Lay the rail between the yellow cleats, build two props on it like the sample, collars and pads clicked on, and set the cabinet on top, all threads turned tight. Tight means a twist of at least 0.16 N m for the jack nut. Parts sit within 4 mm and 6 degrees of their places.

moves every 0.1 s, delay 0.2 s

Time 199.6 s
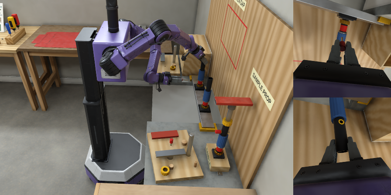C537 R602691606562574525462500593030e520611536 L567720601599513508491504600016e522682674

L535469509504507493500e514440499
L528482505
L519492502
hold
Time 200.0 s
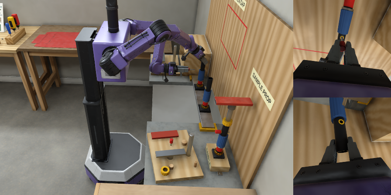C537 R602691606562574525462500593030e520611536 L577704605600502497503502600016e528659678

hold
hold
hold
L501500500
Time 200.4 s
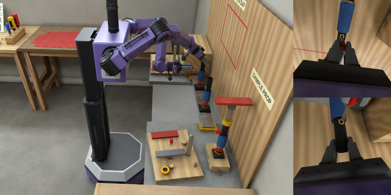C537 R602691606562574525462500593030e520611535 L582702606600501496504500600016e529654677

L502500499
L504500499
L506500499
L507500499
L507500499
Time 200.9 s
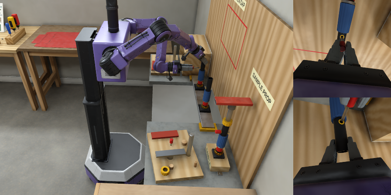C537 R602691606562574525462500593030e520611536 L583702606600501496504500600016e529654677

L507500500
L507500500
L507499500
L507500499
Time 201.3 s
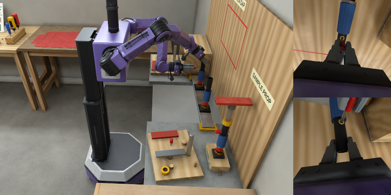C537 R602691606562574525462500593030e520611536 L585702605600501496504500600016e530653676

L507500499
L507500500
L507500500
L507500500
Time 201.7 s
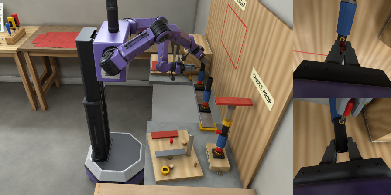C537 R602691606562574525462500593030e520611535 L588702605600501496504500600016e530653675

L507500500
L507500500
L507499500
L507499500
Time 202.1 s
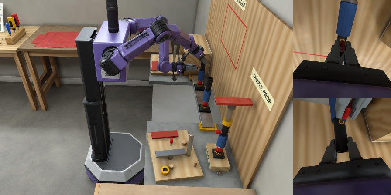C537 R602691606562574525462500593030e520611536 L590702605600501496504500600016e530652675

L507499499
L507500499e503495494
L508500499
L508500500
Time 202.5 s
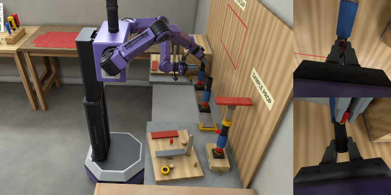C537 R602691606562574525462500593030e520611536 L592702605600501496504500600016e531651674

L506500500
hold
hold
hold
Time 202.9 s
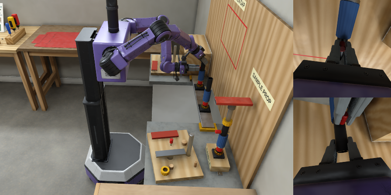C537 R602691606562574525462500593030e520611535 L594702605600500496504500600016e531650673

R500501500
R500501499500500500520 L502500500500500500516
hold
hold
hold
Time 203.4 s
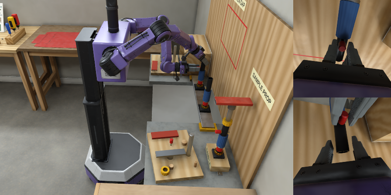C537 R602691606562574525462500593050e520611535 L595702605600500496504500600032e531650673

hold
R497497499
R494493497
R488485494
R482478491 L498499500
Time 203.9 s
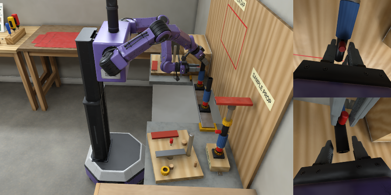C537 R602690605562574525462500593050e519610535 L595702605600500496504500600032e531650673

R475475484e483472481 L494499500
R471477475 L488499500
R469485462499500502500 L477499498500501502500
R468493450499501505500 L468497494501502504500
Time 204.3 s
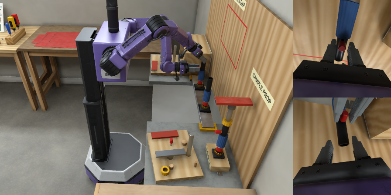C537 R596684602562574525462500593050e516604533 L594702605600500496504500600032e531650673

R469502440498502509500e485483450 L462488482502505509500
R471508435497503512500e490492443 L463479468504507513504
R473513432495503515500e494501440 L470470456505509518500
R474516431494504517497e494506441 L479467450506510520503
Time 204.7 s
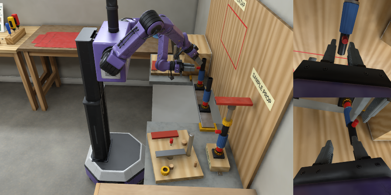C537 R585682584557579523464499593050e508595516 L583699601599508492508499600037e530648675

R474517431494504518500e494510443 L487467448506511522500
R474518431494504519500e492513446 L493468448506512522504
R474518431494504520500e491514450 L499469448505512522500
R474518431494505520496e489515455 L504470448505512522504
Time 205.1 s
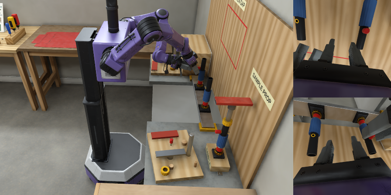C537 R578686565545588517467499595047e506596503 L578690587594529484518495598044e531639672

R473518431493505520500e488514460 L509473446505511523500
R473518431493504520500e486514463 L514476445505511523505
R473518432494504519500e485514466 L520482443505512522500e506490462
R472517432494504518497e484513468 L526489442505512521500e509501457
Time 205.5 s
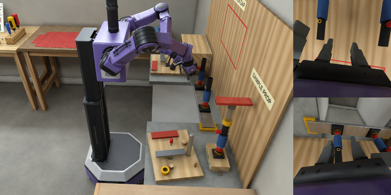C537 R569692540524597508473499596043e501601484 L580680568580555475533495594053e531625662

R472517433495504516500e482513469 L530501449504510518500
R472517433495503514500e479513470 L530512459503508515500
R472518434496502511500e475515468 L524516474
R473517434497502507495e469518466 L517515486501503505500
